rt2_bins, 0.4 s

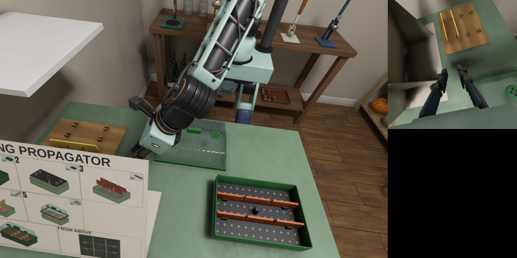R 592 -272 120, 3 -55 -84, -100 -4 -1, 30. Base. Camera 858 -90 584, -65 -5 -76, -16 98 7

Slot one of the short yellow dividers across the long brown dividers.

0 128 55 121 129 127 128 191 128 128 128
